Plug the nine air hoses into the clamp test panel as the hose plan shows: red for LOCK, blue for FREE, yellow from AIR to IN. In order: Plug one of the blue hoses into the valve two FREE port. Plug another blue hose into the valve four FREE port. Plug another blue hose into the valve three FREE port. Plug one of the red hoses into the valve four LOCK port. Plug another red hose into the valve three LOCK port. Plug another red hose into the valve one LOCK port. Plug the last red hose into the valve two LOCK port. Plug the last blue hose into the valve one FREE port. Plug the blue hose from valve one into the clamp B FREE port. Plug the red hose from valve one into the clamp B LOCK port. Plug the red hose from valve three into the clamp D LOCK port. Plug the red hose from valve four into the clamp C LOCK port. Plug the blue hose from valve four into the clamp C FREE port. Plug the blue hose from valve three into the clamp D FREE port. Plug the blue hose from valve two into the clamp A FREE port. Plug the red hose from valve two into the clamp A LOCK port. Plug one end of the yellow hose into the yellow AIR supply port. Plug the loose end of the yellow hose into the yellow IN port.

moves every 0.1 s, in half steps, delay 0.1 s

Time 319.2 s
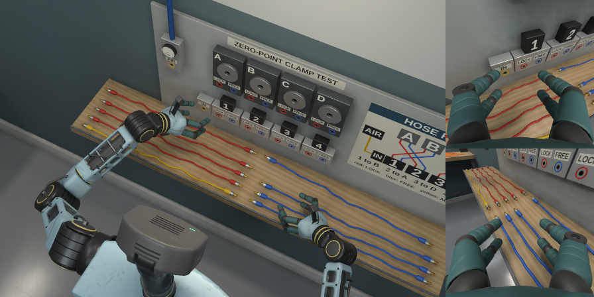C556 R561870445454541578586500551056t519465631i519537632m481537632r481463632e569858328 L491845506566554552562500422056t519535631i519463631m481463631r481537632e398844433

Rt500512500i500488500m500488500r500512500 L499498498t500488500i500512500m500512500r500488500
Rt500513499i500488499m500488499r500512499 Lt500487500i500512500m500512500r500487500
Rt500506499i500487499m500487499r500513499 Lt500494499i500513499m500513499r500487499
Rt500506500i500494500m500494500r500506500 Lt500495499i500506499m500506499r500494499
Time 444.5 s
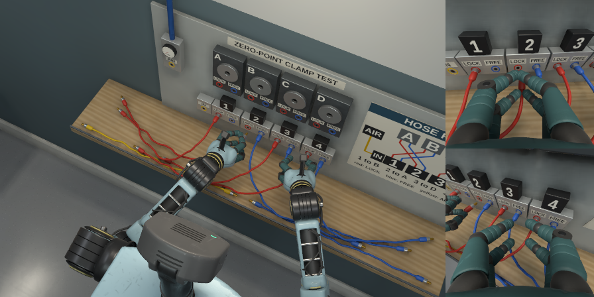C556 R562843464503553585600500496017t519483631i519516631m481517631r481483631e569858356 L521850490549540577584500447000t519501631i519493633m481495632r481512632e441865407

L499500498
hold
hold
hold
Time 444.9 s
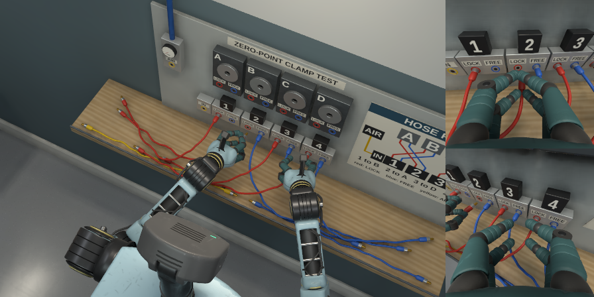C556 R562843464503553585600500496017t519483631i519516631m481517631r481483631e569858356 L521850490549540577584500446000t519501631i519493633m481495632r481512632e441865407

hold
L503500510500488500500
L507500519502476499500
L509500522502476499500
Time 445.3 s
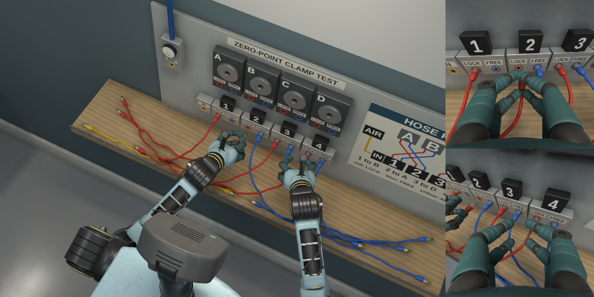C556 R561843464503553585600500496017t519483631i519516631m481517631r481483631e569858356 L521850491547540579586500449000t519501631i519493633m481495632r481512632e441865407

L508498516
L506498513
L505498511
L504498509
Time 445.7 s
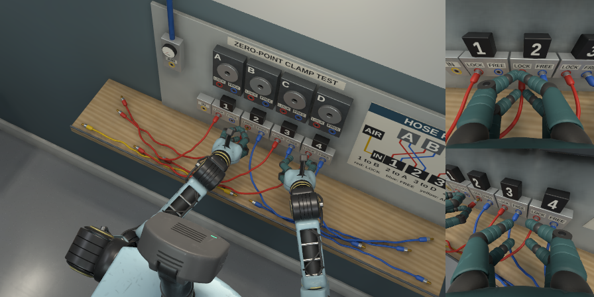C556 R562843464503553585600500496017t519483631i519516631m481517631r481483631e569858356 L523850494540540583590500456000t519501631i519493633m481495632r481512632e447864407

L504500509
hold
hold
hold
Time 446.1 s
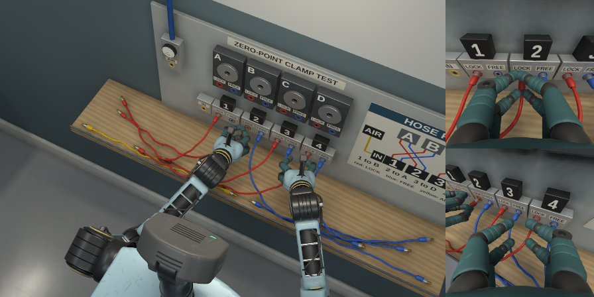C556 R562843464503553585600500496017t519483631i519516631m481517631r481483631e569858356 L523850495540540583590500456000t519501631i519493633m481495632r481512632e448864407

hold
L503500510
L506500517
L510500524
L512502525t500471478i500543462m500542462r500456465
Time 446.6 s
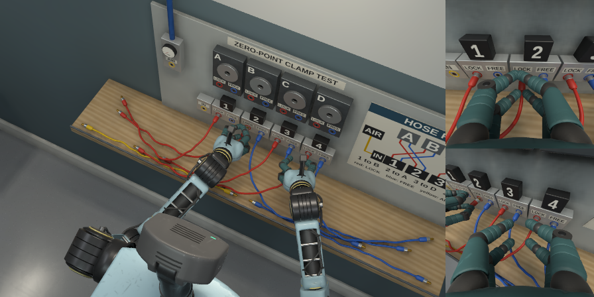C556 R561842464503553585600500496017t519483631i519516631m481517631r481483631e569858356 L524850496540540583590500456000t519501631i519493633m481495632r481512632e449864408

L512502525t500474482i500540469m500538469r500460472
L511502526t500477485i500535474m500534475r500464477
L511502526t500480488i500531479m500529480r500469482
L506502517t500484491i500525485m500524485r500475487
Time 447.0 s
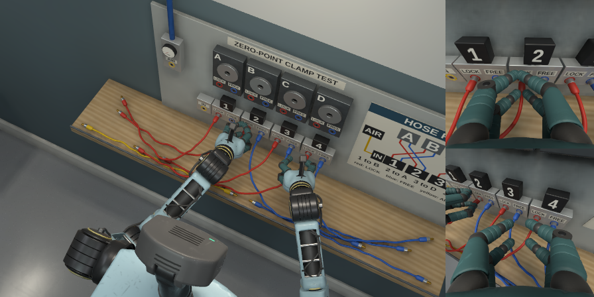C556 R561842464503553585600500496017t519483631i519516631m481517631r481483631e569858356 L525850498540541582590500456000t519502631i519492633m481495632r481512632e450862410

L502502508t500488494i500520489m500519490r500481491
L496500497t500492496i500514493m500513494r500487495
L493500490t500493497i500513494m500511495r500488496e487506493
L492498484i500513494
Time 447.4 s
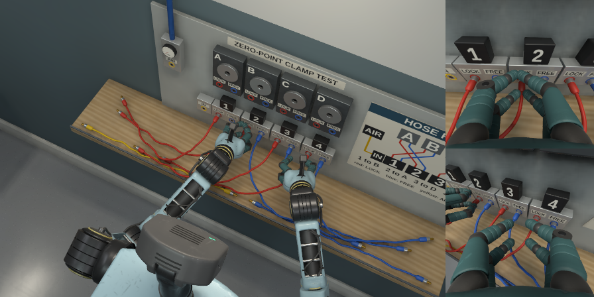C556 R562842464503553585600500496017t519483631i519516631m481517631r481483631e569858356 L525850498540541582590500456000t519502631i519491633m481494632r481513632e450862410

L493496486m500512495
Lt500491496i500515493m500513494r500486495
Lt500490495i500516492m500515493r500485494
Lt500489495i500517492m500516492r500484493
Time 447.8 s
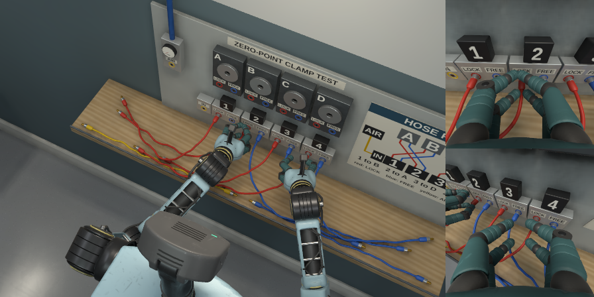C556 R562843465503553585600500496017t519483631i519516631m481517631r481483631e569858356 L524850497540540583590500456000t519502632i519491633m481494632r481513632e449863409

Lt500489494i500518491m500517491r500483492
Lt500488494i500520490m500519490r500481492
Lt500487493i500521489m500520489r500480491
Lt500486493i500522488m500521488r500479490
Li500523487m500522487r500478489
Lt500485492i500524487m500523487r500477489
Lt500484492i500525486m500525486r500476488
Lt500484491i500527485m500526485r500474487
Lt500483490i500528484m500527484r500473486
Lt500482490i500529483m500528483r500472485
Lt500482489i500530482m500529482r500471484
Lt500481489i500531481m500530481r500470483
Lt500480488i500532480m500531480r500469482
Lt500480487i500533478m500532478r500468480
Lt500479486i500534477m500533477r500467479
Lt500478486i500535476m500533476r500466478
Lt500478486i500536475m500534475r500465478
Lt500477485i500537474m500535474r500464476
Li500538473m500536473r500463476
Lt500476484i500539472m500537472r500462475
Lt500475483i500539470m500538470r500462473
Lt500475482i500540469m500539469r500461472
Lt500474482i500541468m500539468r500460471
Lt500474481i500542467m500540467r500459470
Lt500473480i500542465m500541465r500458468
Li500543464m500541464r500458467
Lt500472479i500544463m500542463r500457466
Li500544462m500543462r500456465
Lt500471478i500545461m500543461r500456464
Lt500471477i500546459m500544459r500455462
Lt500470476i500546458m500544458r500454461
Li500547457m500545457r500454460
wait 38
R496506488502496499500 L497498495t500471478i500546459m500543459r500455463
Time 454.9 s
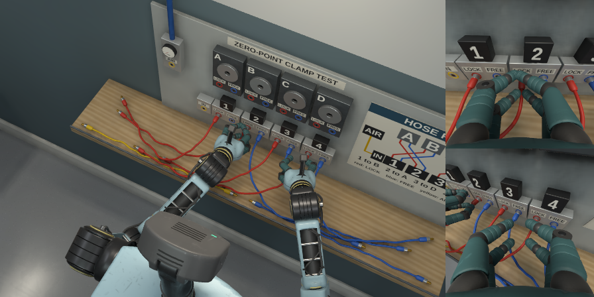C556 R562843465503553585600500496017t519483631i519516631m481517631r481483631e569858356 L524850497540539583590500457000t519500630i519492633m481495632r481512632e448863408

R493514477502490499500 L498498496t500483487i500534475m500531475r500466477
R488530454504482500500 L499498498t500504498i500509493m500506493r500489494
R484542436506474499500 L499498498t500515501i500493499m500490499r500504499
R481558420507466501500 L497498499t500514501i500491499m500489499r500506499
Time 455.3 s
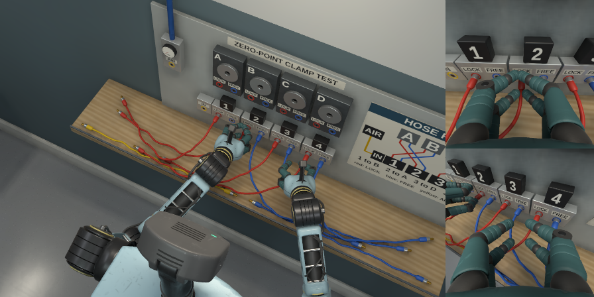C556 R561846461498552585600500502017t519483631i519516631m481517631r481483631e570859352 L524850497540539583590500456000t519504630i519493631m481492632r481511631e449863408

R476566411509460500500e533506372 Lm500489500r500507500
R475570405510458502500 L496494497m500494500r500504500
R475572405508458503500 L498490496m500498500r500501500
R477570409509458504500 L496482496m500501500
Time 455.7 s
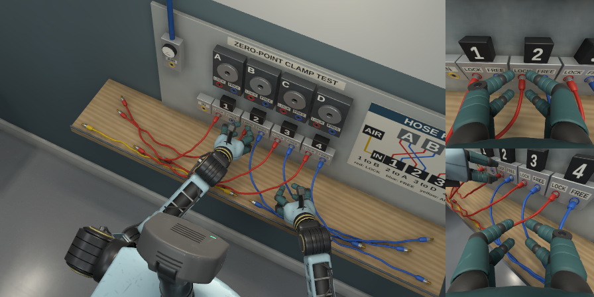C556 R557856446480548586597500523017t519483631i519516631m481517631r481483631e574861332 L524850497540539583590500456016t519516631i519484631m481482631r481517631e449863409

R479564417506462504500 L487474493500502500500
R483550435506470504500 L469472500498506501500
R488534453504478503500 L448474508496510502500
R492518475 L420482519495516503500e433498527
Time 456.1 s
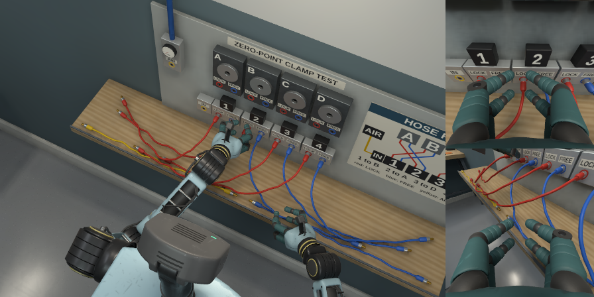C556 R553866433462544582591500542017t519483631i519516631m481517631r481483631e579856315 L522846496541540582589500455017t519517631i519484631m481483631r481517631e448863409

L397488531494522505500
L382492536494526505500
R497500499 L376492539494528505500
L374490538493528504500
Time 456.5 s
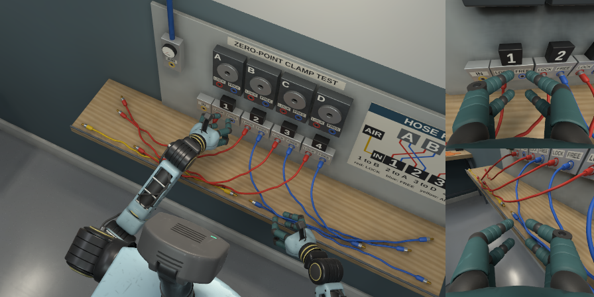C556 R553868431459543580589500545017t519483631i519516631m481517631r481483631e580854311 L506844501550544575583501445017t519517631i519484631m481484631r481517631e436863414

L374490538492528506500
R499500498 L375492540492528506500
L376492539492528506500
L382492536494528505500
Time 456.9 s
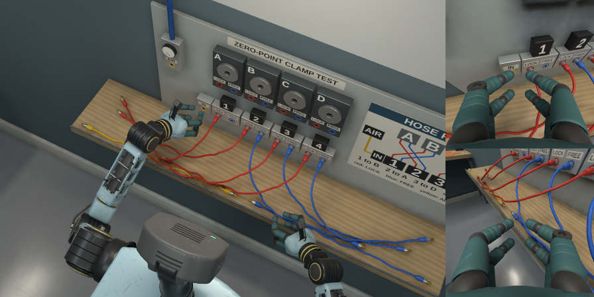C556 R553868431459543580589500545017t519483631i519516631m481517631r481483631e580854311 L486844507559549564573501432017t519517631i519484631m481484631r481517631e419858418

L392492534494526505500
L412492526496520504500
L437494518497514504500
L464496509
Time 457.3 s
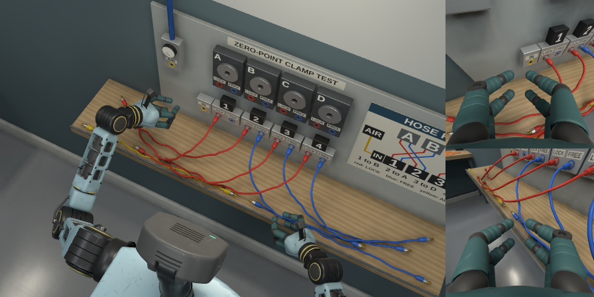C556 R552868431459543580589500545017t519483631i519516631m481517631r481483631e580854311 L469843512566552554563500423017t519517631i519484631m481484631r481517631e409852421

hold
hold
L499498498500500500500
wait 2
R501498497 L501498497
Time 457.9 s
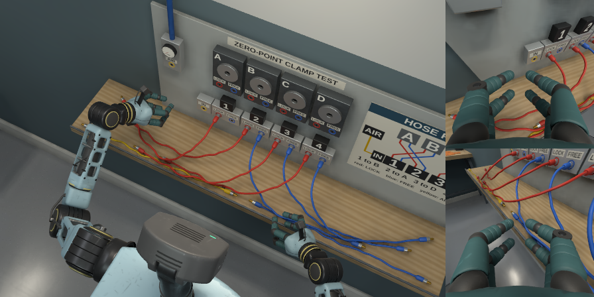C556 R552868432459543580589500545017t519483631i519516631m481517631r481483631e580854311 L466843513567553552561500421017t519517631i519484631m481484631r481517631e407851422

R504498496 L504498496 B500502500
R508498494 L508498494 B500504500
R512500492 L512498492 B500507500
R515500490 L515500490 B500508500
R521500488 L521500488 B500510500
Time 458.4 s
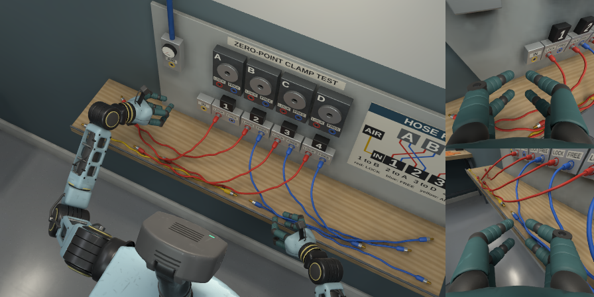C556 R552868432459543580589500545017t519483631i519516631m481517631r481483631e580854311 L466842513567553552561500421017t519517631i519484631m481484631r481517631e406851422

R524498486 L526500485 B500512500
R529498481 L529498481 B500514500
R529498481 L530498480 B500515500
R533498481 L530498480 B501516500
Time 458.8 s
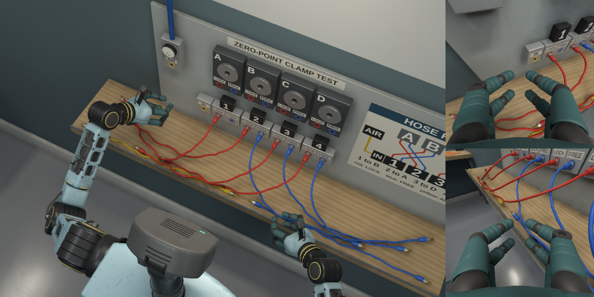C556 R552868432459543580589500545017t519483631i519516631m481517631r481483631e577851311 L466842514567553552561500421017t519517631i519484631m481484631r481517631e403852424

R535500480 L535498480 B501516500
R537500480 L537500480 B500517500
R537500480 L539498479 B500517500
R536498478 L536498478 B500517500
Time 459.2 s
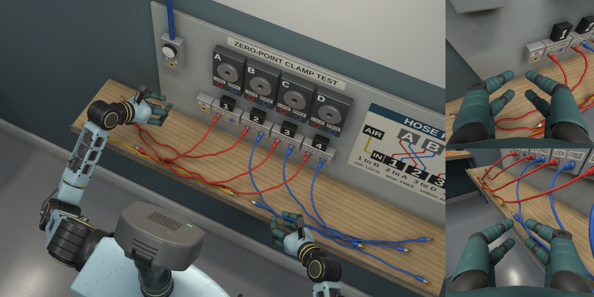C556 R552868432459543580589501545017t519483631i519516631m481517631r481483631e573848311 L465843514567553552562500421017t519517631i519484631m481484631r481517631e399853427

R535500480 L534498479 B500516500
R534500483 L533498481 B500515500
R531500482 L531498482 B500514500
R530500483 L530498483 B500513500
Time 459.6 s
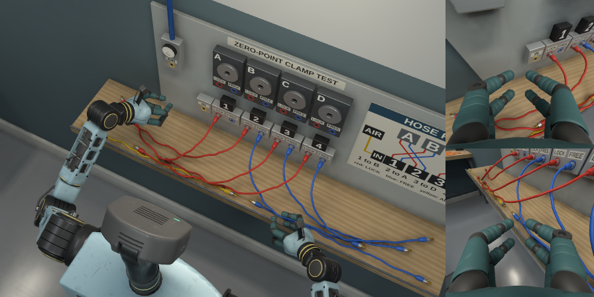C556 R552868432459543580589500546017t519483631i519516631m481517631r481483631e567846311 L465842514567553552562500421017t519517631i519484631m481484631r481517631e395854430

R526498485 L526500485 B500511500
R520498486 L522500485 B500509500
R517498489 L517500489 B500507500
R513500491 L513498491 B500505500
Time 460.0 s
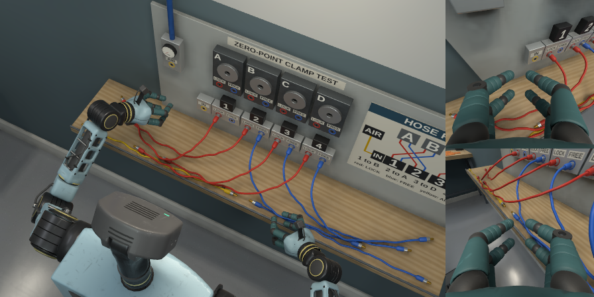C556 R552868432459543580589500545017t519483631i519516631m481517631r481483631e563845312 L466843514567553552562500421017t519517631i519484631m481484631r481517631e393855432

L508498494 B500503500
hold
hold
hold
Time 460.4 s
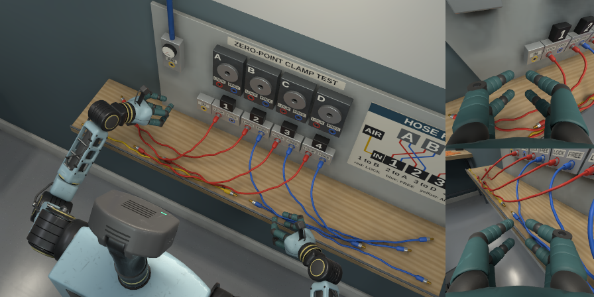C556 R552868431459543580589500545017t519483631i519516631m481517631r481483631e561845312 L466843513567553552561500421017t519517631i519484631m481484631r481517631e392855432

hold
R499498498
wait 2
R491502504500492500500
R483508511500482500500
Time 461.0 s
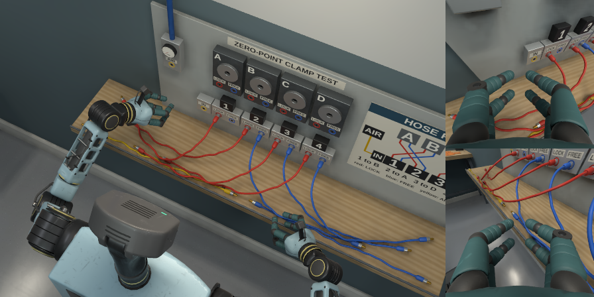C556 R552868431459543580589500545017t519483631i519516631m481517631r481483631e562845312 L466842513567553552561500421017t519517631i519484631m481484631r481517631e392855432

R471514519503470501500
R465516524503460501500
R459518529503456501500
R457518530503454501500
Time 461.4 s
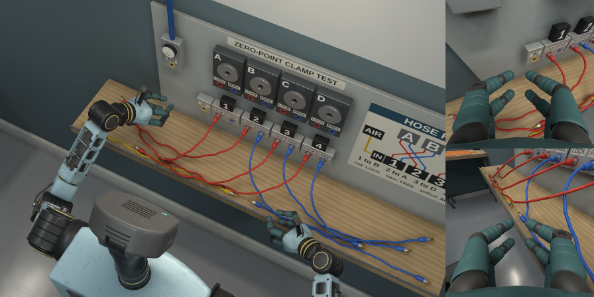C556 R548870434446542573580500560017t519483631i519516631m481517631r481483631e563848318 L466842513567553552561500421017t519517631i519484631m481484631r481517631e392855432

R458518532503456501500
R461518535503462501500
R470516544501474502500
R480516550500486500500
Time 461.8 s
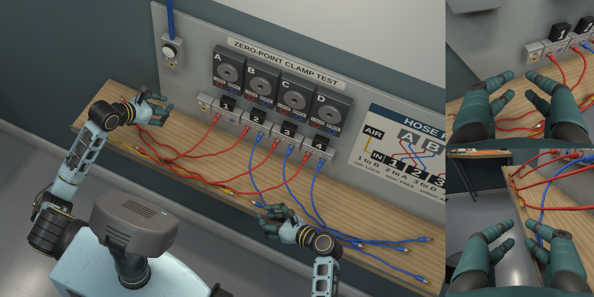C556 R541874440430541558564500577017t519483631i519516631m481517631r481483631e563852331 L466842513567553552562500421017t519517631i519484631m481484631r481517631e392855432

R497512553
R510506551
R517502543
R517500534
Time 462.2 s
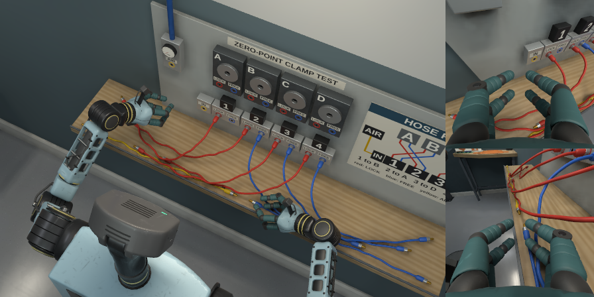C556 R540876449427540555560500580017t519483631i519516631m481517631r481483631e562853343 L466842513567553552562500421017t519517631i519484631m481484631r481517631e392855432

R512500521
hold
hold
hold
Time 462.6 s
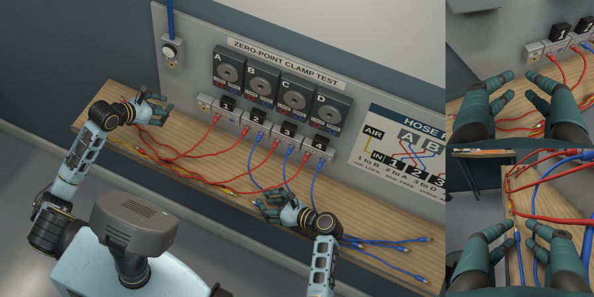C556 R542876452427541555560500580017t519483631i519516631m481517631r481483631e562853348 L466843513567553552561500421017t519517631i519484631m481484631r481517631e392855432

hold
hold
R499504498
R499508498
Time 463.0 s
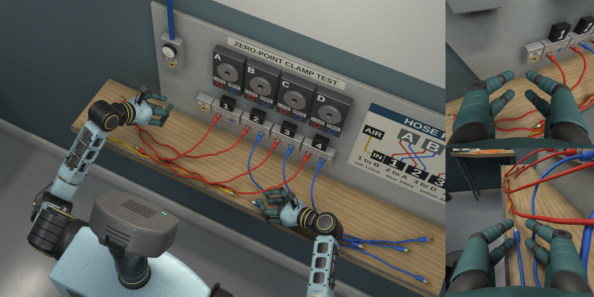C556 R543876452427541555561500579017t519483631i519516631m481517631r481483631e562853348 L466843513567553552561500421017t519517631i519484631m481484631r481517631e392855432

R498514496
R500518496
R500518496
R501514497
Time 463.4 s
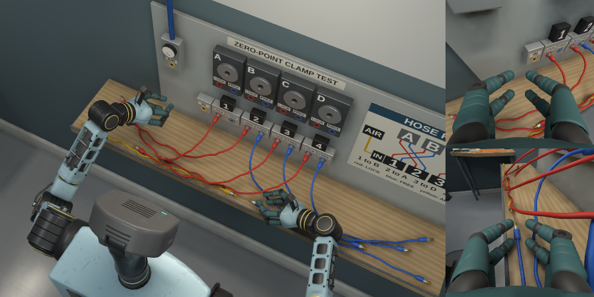C556 R543878452427541555561500579017t519483631i519516631m481517631r481483631e562853348 L466842513567553552561500421017t519517631i519484631m481484631r481517631e392855432

R499508498m500500501
hold
hold
Rt500505500i500495500m500495500r500504500
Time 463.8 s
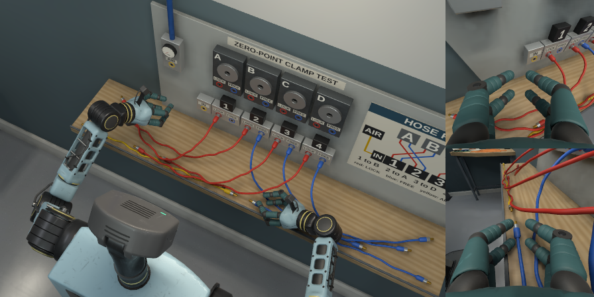C556 R543879452427541556561500579017t519483631i519516631m481517631r481485631e561854348 L466842513567553552561500421017t519517631i519484631m481484631r481517631e392855432

Rm500494500
Rt500505500
Rt500505500i500495500m500494500r500503501
Rt500505500i500495500m500494500r500503501
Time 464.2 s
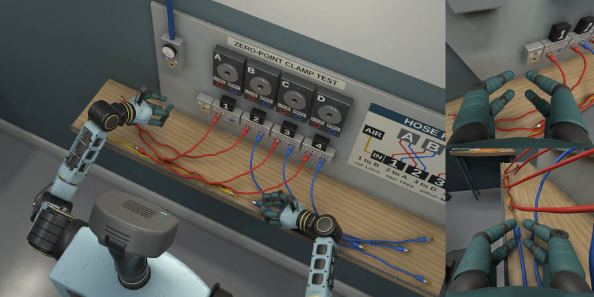C556 R543879452428541556561500579007t519488631i519512631m481513632r481488630e561854348 L466843513567553552561500421017t519517631i519484631m481484631r481517631e392855432

Rt500505500i500495500m500493499r500504500
Rt500505500i500495500m500493499r500505500
Rt500505500i500495500m500492499r500506500
Rt500505500i500495500m500492499
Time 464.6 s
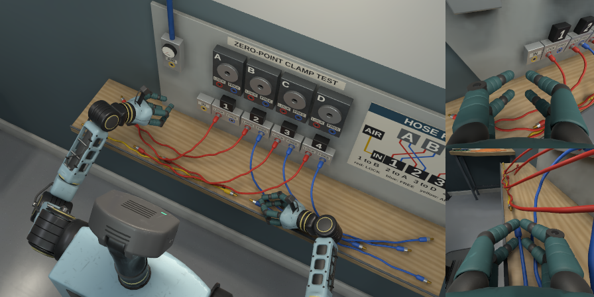C556 R543879452428541556561500579000t519494631i519508631m481511633r481491632e561854348 L466842513567553552561500421017t519517631i519484631m481484631r481517631e392855432

Rt500506499i500494499m500491498r500507499
Rt500503499i500496498m500493497r500505498
Rt500511494i500483491m500480490r500518491
Rt500522486i500467478m500464477r500533478
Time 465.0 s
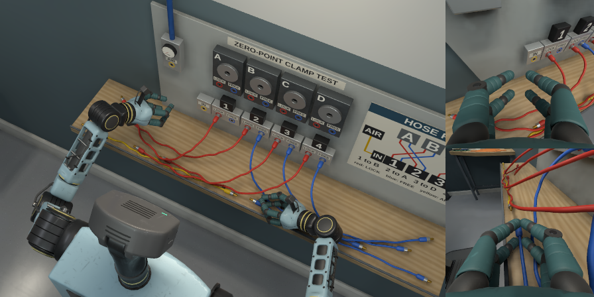C556 R543879452428541556561499579000t519495632i519508633m481510633r481491633e561854348 L466842513567553552561500421017t519517631i519484631m481484631r481517631e392855432

Rt500531477i500456462m500453460r500545461
Rt500532475i500454458m500451455r500547457
Rt500531476r500546457e508494503
Re518484500
